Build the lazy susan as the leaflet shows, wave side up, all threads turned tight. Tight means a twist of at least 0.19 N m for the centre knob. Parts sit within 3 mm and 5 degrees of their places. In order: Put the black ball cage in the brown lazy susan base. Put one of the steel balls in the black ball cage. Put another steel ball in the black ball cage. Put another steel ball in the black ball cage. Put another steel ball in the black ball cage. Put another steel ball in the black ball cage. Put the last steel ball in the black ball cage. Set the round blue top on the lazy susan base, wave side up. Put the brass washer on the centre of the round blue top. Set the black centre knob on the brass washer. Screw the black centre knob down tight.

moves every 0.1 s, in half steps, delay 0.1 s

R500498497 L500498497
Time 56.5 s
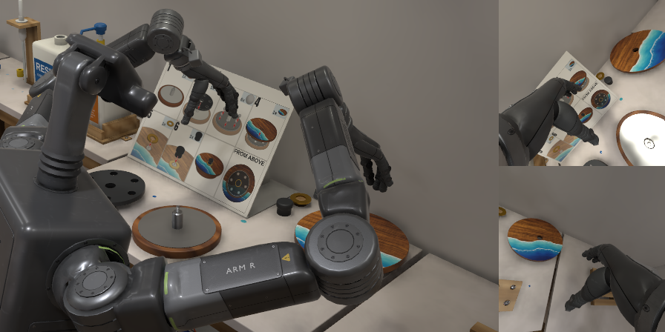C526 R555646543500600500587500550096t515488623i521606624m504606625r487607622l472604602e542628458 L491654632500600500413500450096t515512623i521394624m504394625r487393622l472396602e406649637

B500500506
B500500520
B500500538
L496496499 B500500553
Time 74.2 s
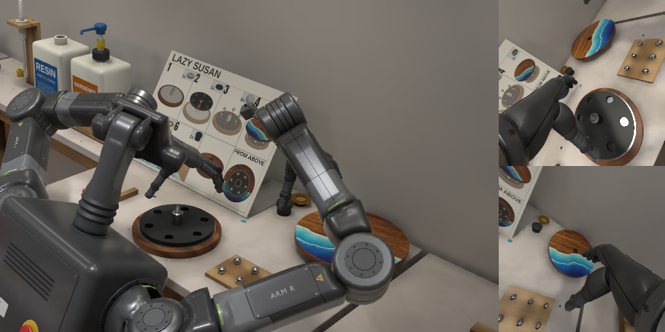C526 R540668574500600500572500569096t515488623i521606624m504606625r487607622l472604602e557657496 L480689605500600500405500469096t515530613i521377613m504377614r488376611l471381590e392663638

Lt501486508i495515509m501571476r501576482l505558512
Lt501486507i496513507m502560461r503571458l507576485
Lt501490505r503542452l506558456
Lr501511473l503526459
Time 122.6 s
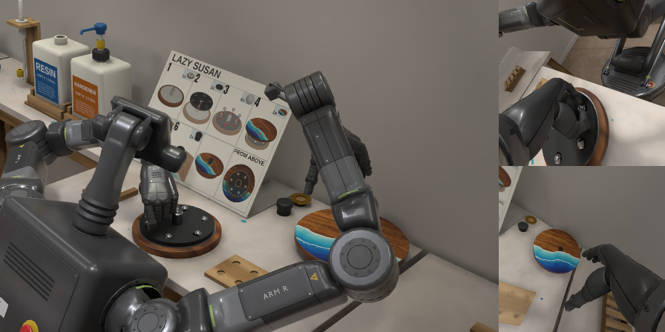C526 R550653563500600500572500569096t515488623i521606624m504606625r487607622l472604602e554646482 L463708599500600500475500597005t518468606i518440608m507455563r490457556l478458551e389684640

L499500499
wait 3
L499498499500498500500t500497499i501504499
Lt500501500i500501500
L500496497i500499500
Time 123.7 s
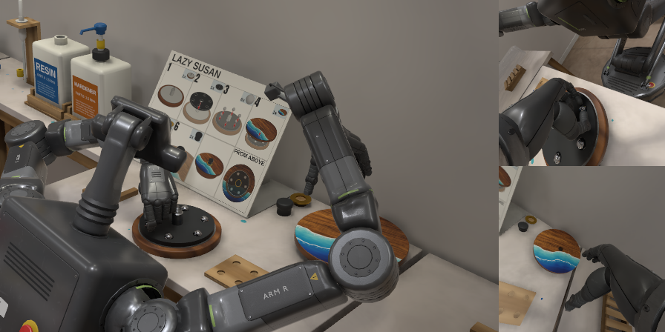C526 R550653563500600500572500569096t515488623i521606624m504606625r487607622l472604602e554646482 L463707599500600500474500597008t518470607i518438608m507455563r490457556l478458551e389683640

L500440497t499505500m500501506r500501503l500501503e518474501
L500442497500502500500m500500506r500502507l501502506e516472501
L499454499m500500506r500501504l501501503
L499474499m500501505r500500504l500500502
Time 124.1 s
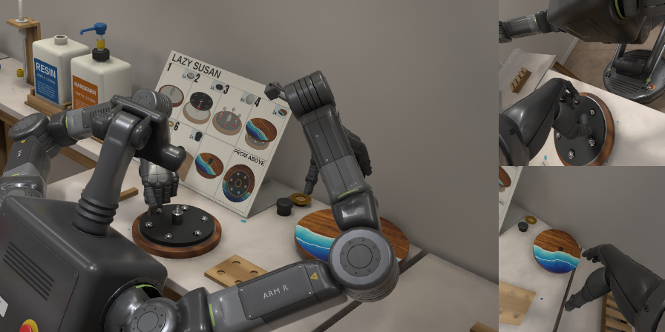C526 R550653563500600500572500569096t515488623i521606624m504606625r487607622l472604602e554646482 L463695599500600500475500597017t517476607i517430607m507456569r490459561l478460555e393678640

Lr500500502l500500502
Lm500500502r500500502
Lr500500502
Lr500500502l500500502
Lr500501501
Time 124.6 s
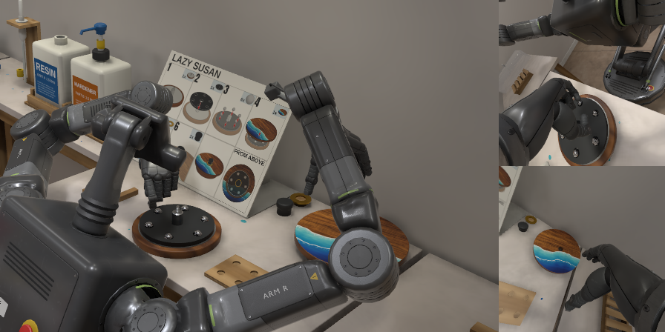C526 R550653563500600500572500569096t515488623i521606624m504606625r487607622l472604602e554646482 L463693599500600500475500597017t517476607i517430607m507456574r490459565l478461558e393677640

Lr500501501
Ll501500501
hold
Rm500499500
Ri498500500m500485500r500492501l500499501
Ri496500500m500453485r500462496l502480507
Ri495500500m501444465r502437471l505448499
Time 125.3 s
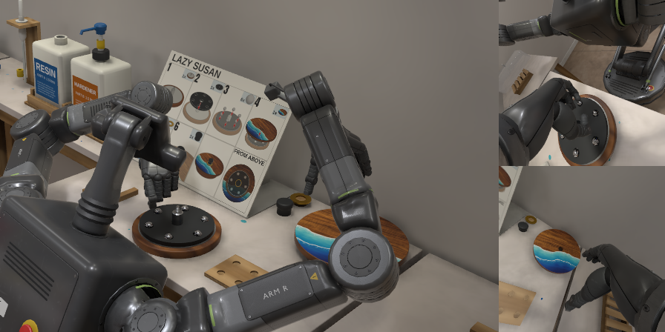C526 R550653563500600500572500569096t515488623i520606624m504598625r487602622l472603603e554646482 L463693599500600500475500597017t517476607i517430607m507456574r490460566l479461560e393677640

Rm502456453r502445450l507437472
Ri498500500m502481463r502471450l505456452
Rr501494471l502485459
Rl500500480
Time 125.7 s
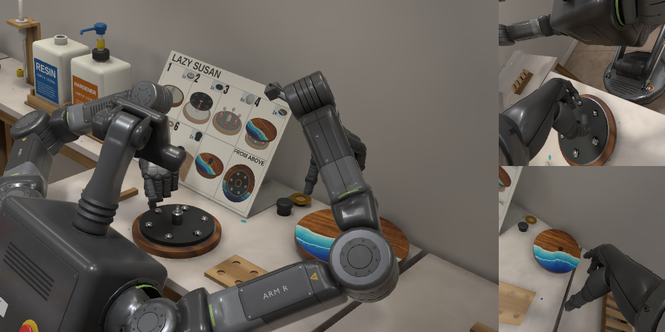C526 R550653563500600500572500569071t515488623i516605624m506544576r489540569l478538565e554646482 L463693599500600500475500597017t517476607i517430607m507456574r490460566l479461560e393677640

Rr501501497
Rm500500499l501500498
R497500500501500501500
R493502502503498506500
R490504504504498510500
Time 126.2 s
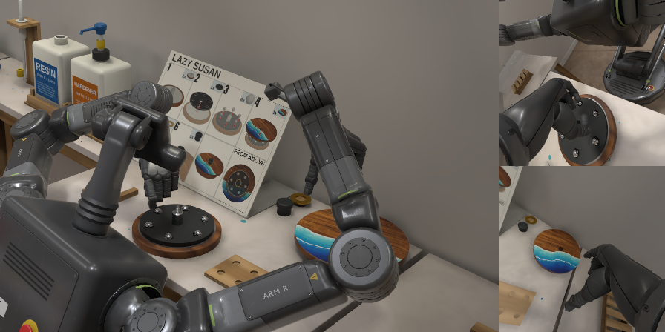C526 R550653563500600500572500569072t515488623i516605624m506544575r490541566l479539560e554646482 L463693599500600500475500597017t517476607i517430607m507456574r490460566l479461560e393677640

R486506509506496514500e503506500
R480508512506496520500e503506500
R476508513507494524500e503506500
R472508514509494528500e504508499
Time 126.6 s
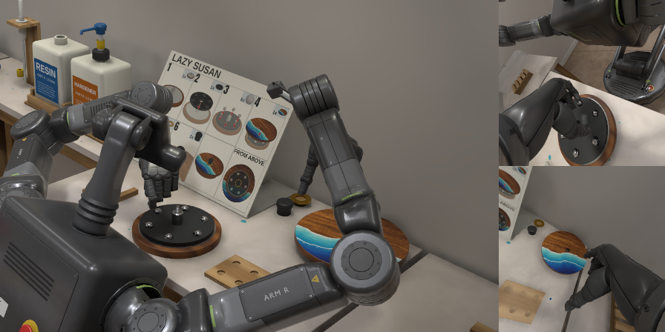C526 R547655565490599503570505571072t515488623i516605624m506544574r491541566l479539560e555647482 L463693599500600500475500597017t517476607i517430607m507456574r490460566l479461560e393677640

R466508517510496532500e506512500
R462504519512496537500e506512500
R458502518512496542500e507516498
R454496516512498548500e507516496
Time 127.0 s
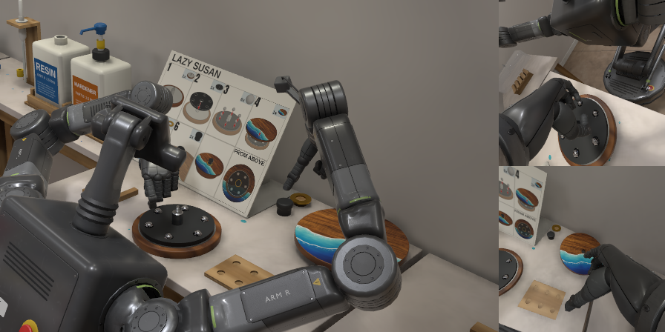C526 R539657570467594509565516574072t515488623i516605624m506544574r491541566l479539560e556649481 L463693599500600500475500597017t517476607i517430607m507456574r490460566l479461560e393677640

R451492513511500552500e507516496
R448484513509504556500e507516498
R448478511506506562500e507518493
R446470506505508569500e507518490
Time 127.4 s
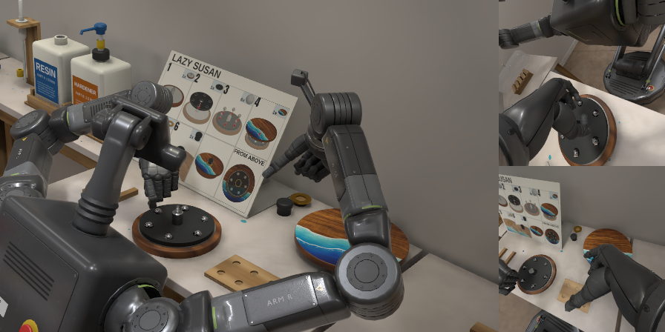C526 R528655573436575515556533576072t515488623i516605624m506544574r491541566l479539560e557652480 L463693599500600500475500597017t517476607i517430607m507456574r490460566l479461560e393677640

R449464503501508574500e507520490
R455454501497510578500e507520490
R460448498490512582500e506518489
R469442495484512585500e504520487
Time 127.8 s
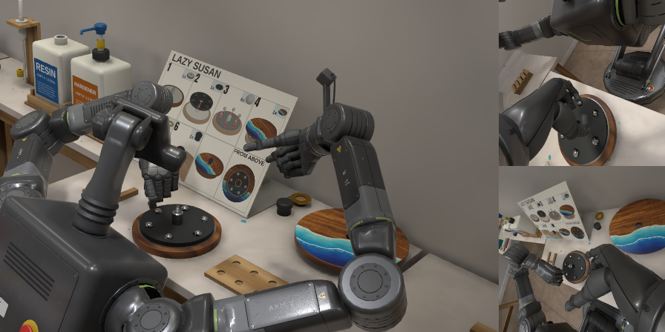C526 R517646575408533521537558573072t515488623i516605624m506544574r491541566l479539560e559656478 L463693599500600500475500597017t517476607i517430607m507456574r490460566l479461560e393677640

R477440495479512591500e507522487
R493438496474512595500e507522484
R506434497469510598500e505520483
R521438498465508602500e505524480
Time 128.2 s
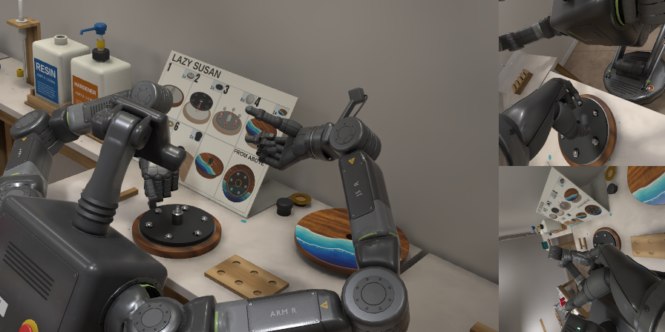C526 R512632575408476529498580560072t515488623i516605624m506544574r491541566l479539560e560659474 L463693599500600500475500597017t517476607i517430607m507456574r490460566l479461560e393677640

R537440502459506605500e505526483
R551448505456504608500e504522484
R562462508453500608500e504524484
R574476510452496610500e503522480
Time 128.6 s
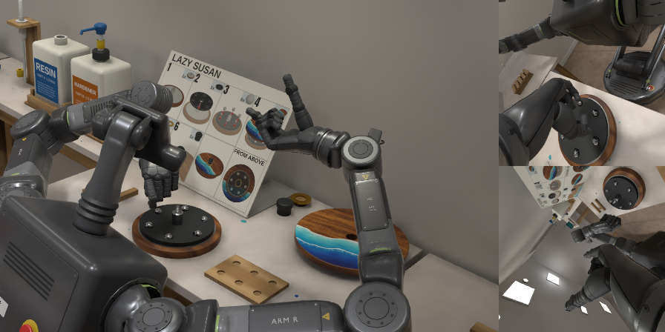C526 R523617577454428552434567535072t515488623i516605624m506544574r491541566l479539560e561664469 L463693599500600500475500597017t517476607i517430607m507456574r490460566l479461560e393677640

R581492515450494611500e501518482
R585508516451490614500e501520482
R585526516449488615500e501522482
R585544516451486617500e501524482
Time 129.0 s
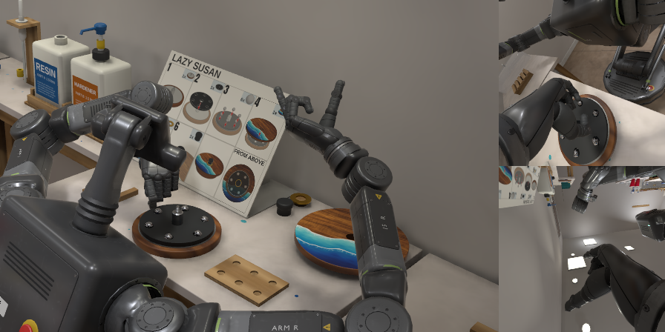C526 R540616581503433575403515517072t515488623i516605624m506544574r491541566l479539560e561667466 L463693599500600500475500597017t517476607i517430607m507456574r490460566l479461560e393677640

R578558515452484615500e500520480
R569570512452482618500e498518479
R557580508453482619500e498520482
R545588505455482621500e497516480
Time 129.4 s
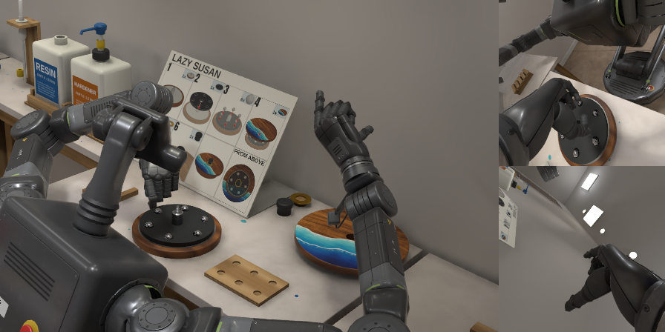C526 R558630585531482594420441515072t515488623i516605624m506544574r491541566l479539560e561671461 L463693599500600500475500597017t517476607i517430607m507456574r490460566l479461560e393677640

R535596504452484621500
R523598500448486622500
R507590496446490610500
R496572490449494587500
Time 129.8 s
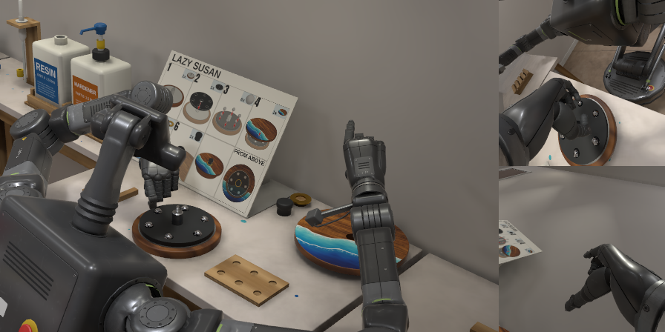C526 R565655586505542590497410543072t515488623i516605624m506544574r491541566l479539560e560675457 L463693599500600500475500597017t517476607i517430607m507456574r490460566l479461560e393677640

R489552486451498564500
R488534483455500543500e502494507
R491522480457502530500e503494511
R495516479459504522500e504494518
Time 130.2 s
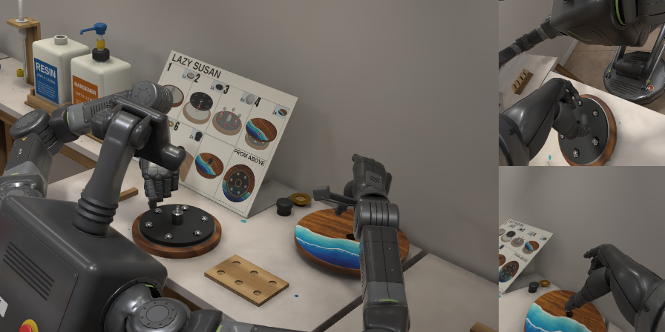C526 R562667583480567571531436570072t515488623i516605624m506544574r491541566l479539560e560673457 L463693599500600500475500597017t517476607i517430607m507456574r490460566l479461560e393677640

R497508475463506515500e503490517
R500506472465508510500e502488513
R501502470468508507500e503492517
R502500469469508506500e503492517
